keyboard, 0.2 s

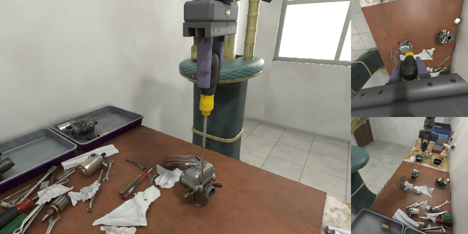R 59 93 375, -2 100 1, -55 0 -83, 33. Camera 437, -1 41 91, 100 3 0

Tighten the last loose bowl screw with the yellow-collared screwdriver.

> a3 s3 e16 x10
